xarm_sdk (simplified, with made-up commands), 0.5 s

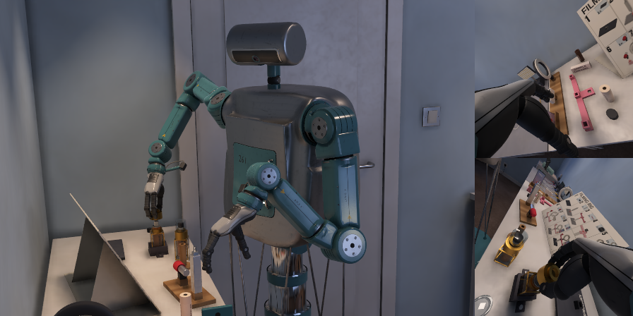R 207 -450 144, 0 1 -100, 78 62 0, 36, tips 15 20 124, 24 71 125, 6 71 125. L 358 201 207, 0 0 -100, -100 0 0, 96, tips 15 12 123, 21 -106 124, 4 -106 125. Base. Camera 1110 1307 735, -57 -80 -20, -81 59 -3
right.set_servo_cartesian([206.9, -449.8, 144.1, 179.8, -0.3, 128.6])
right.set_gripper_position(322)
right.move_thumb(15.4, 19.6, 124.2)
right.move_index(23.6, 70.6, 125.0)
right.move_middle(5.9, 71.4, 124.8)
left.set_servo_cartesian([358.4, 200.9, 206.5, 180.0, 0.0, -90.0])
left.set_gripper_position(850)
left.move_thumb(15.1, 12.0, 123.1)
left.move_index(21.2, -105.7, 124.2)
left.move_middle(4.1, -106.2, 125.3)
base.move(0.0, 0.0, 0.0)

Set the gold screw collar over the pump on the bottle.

right.set_servo_cartesian([206.8, -449.7, 111.4, 179.9, -0.2, 128.6])
right.set_gripper_position(194)
right.move_thumb(15.4, 34.6, 121.2)
right.move_index(22.7, 62.9, 123.3)
right.move_middle(5.8, 64.5, 122.8)
left.set_servo_cartesian([358.5, 200.9, 206.3, 180.0, 0.0, -90.0])
base.move(-0.1, 0.0, 0.0)
